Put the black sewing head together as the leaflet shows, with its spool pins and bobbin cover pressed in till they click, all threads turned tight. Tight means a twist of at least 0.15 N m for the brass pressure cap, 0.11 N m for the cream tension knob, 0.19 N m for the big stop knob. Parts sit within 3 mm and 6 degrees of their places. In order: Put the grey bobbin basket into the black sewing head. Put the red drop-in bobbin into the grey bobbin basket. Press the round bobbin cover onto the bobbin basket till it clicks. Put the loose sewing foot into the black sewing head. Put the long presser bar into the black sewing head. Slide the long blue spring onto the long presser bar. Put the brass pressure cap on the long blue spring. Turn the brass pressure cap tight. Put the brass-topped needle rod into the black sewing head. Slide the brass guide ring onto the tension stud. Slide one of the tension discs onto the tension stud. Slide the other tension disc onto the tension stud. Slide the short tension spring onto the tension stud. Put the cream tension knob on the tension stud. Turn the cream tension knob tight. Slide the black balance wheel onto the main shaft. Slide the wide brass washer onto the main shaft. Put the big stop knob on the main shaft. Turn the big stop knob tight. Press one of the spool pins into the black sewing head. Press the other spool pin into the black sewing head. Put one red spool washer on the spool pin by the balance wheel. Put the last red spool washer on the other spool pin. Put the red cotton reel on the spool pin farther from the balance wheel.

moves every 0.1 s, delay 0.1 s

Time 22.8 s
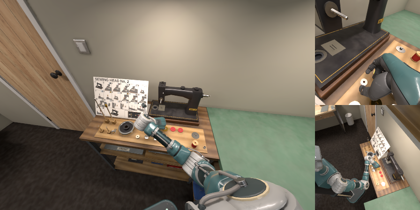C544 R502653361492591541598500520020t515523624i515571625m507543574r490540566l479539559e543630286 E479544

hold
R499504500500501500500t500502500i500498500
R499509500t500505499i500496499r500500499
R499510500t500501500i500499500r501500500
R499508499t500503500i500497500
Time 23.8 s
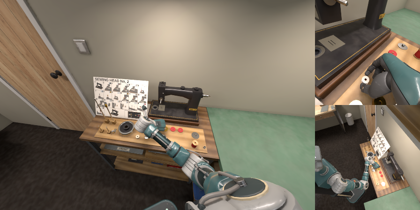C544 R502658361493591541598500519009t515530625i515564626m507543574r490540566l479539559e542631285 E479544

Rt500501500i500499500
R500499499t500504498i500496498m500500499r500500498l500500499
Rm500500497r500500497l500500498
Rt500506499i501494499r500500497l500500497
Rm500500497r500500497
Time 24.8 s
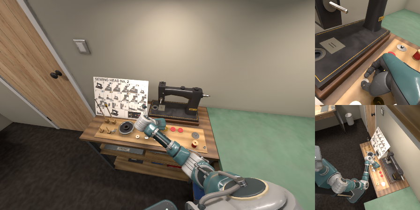C544 R503653361491591541598500520000t515536624i516557625m507543569r490541561l478540555e544630286 E479544

R523490505505490504500t500499501i500501501m499500506r500499505l500499504e536498494
R525497505505489505500t500502501i500499501e539498489
R517500503i500498501
R505499500t500505500i500495500
Rt499505500i500495500
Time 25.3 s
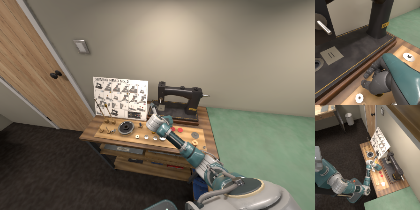C544 R511651364481588544595505532000t515538625i516555626m506543574r490540566l478539559e557629283 E479544

Rt499505500i500495500
Rt500505498i501494498m500500499r500500499l501500500
Rt501507497i502492497m501500497r500500497l501501498
R499499498500498500500t501505498i501496498r500500498l501500498
R498498498499493499500t500497500i499507501m500500499l500500499
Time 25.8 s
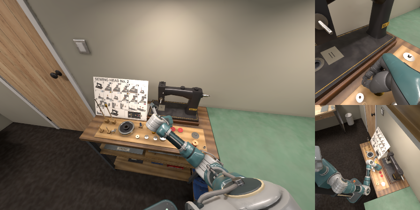C544 R511650364481588544594504533000t515539625i517549625m507543572r490540564l479539558e557629283 E479544

R497496497499488499500t500487500i498518501m500500502r500500502l500500502
R496495497498484498500t500484499i498522501l500500502
R496495496498481498500m500500502
R495495496498480498500i499508499
R495495496498480498500t500498500e523489502
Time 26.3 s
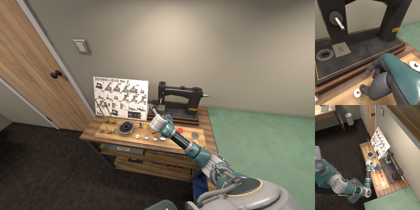C544 R509649362472590534582504558019t515523624i515571626m506543574r490540566l479539559e565626283 E479544

R495494496497480498500e523488504
R495494496497479499500e522487504
R495495496497479499500
R495495496498480498500
R495495497498480498500
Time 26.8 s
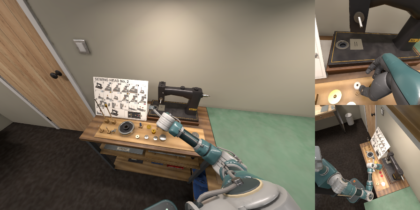C544 R506647360465592518556505583020t515522624i515572625m506543574r490540566l479539559e575620285 E479544

R495495497498480498500
R495495498498480498500
R495495497499480498500
R495496498499480498500
R495496498499479498500
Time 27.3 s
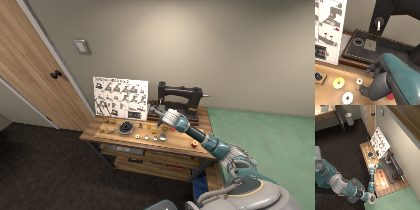C544 R504645359465594502524507597020t515523624i515572625m506543574r490540566l479539559e582614288 E479544

R496497498500479498500
R496497498500480497500
R496497498500480497500
R496497499501480497500e509485509
R497499500502480497500
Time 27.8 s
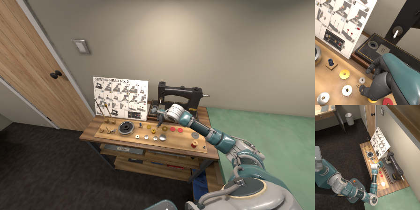C544 R502643358471595490488507599020t515523624i515572625m506543574r490540566l479539559e587607291 E479544

R497498500502480498500
R497498499502480498500
R497499499503480497500
R497499500504480497500
R497499500504480497500
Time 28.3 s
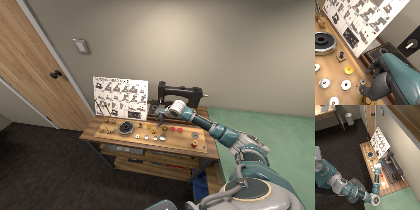C544 R501643358480597485454504589020t515523624i515572625m506543574r490540566l479539559e588602295 E479544

R498499500504480497500
R498500500504480497500
R499500501505481498500
R499500501505481498500
R499500501506480498500
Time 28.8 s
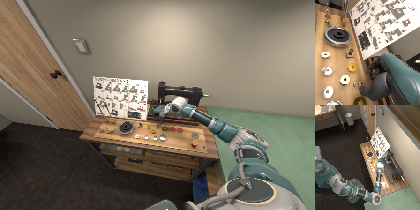C544 R501643359489599487426501568020t515523624i515572625m506543574r490540566l479539559e588599298 E479544

R499501500506480497500
R499501501506481497500
R499502501505481497500
R498503501505481498500
R499505500505482498500
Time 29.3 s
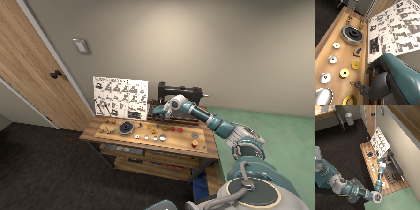C544 R501644360497600494408500538020t515523624i515572625m506543574r490540566l479539559e585598301 E479544

R499508500505483498500
R500512500504486498500
R499518500503489498500
R499517499502493499500
hold
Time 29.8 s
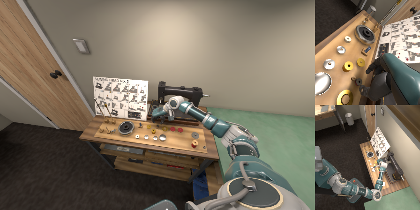C544 R501651361500600499401501516020t515523624i515572625m506543574r490540566l479539559e582600302 E479544

R500502499
hold
hold
R500505498500499499500t500502500i500498500
R501510497499499499500t501506499i501494499m500500497r500501498l500500498
R501512498t500501500i500498500m499500500r499500500l501500500
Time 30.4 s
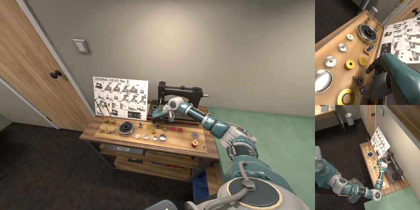C544 R501654361501600500401501515018t515524624i515571625m506543574r490540566l479539559e581601302 E479544

R500509499t500504499i500496499m500500499r500500499l500500499
R499506499t500502501i500497501m500500502r500500501l500500501
R499503499r500500501
R500501499t500502501i500497501
Rt500504500i500494500
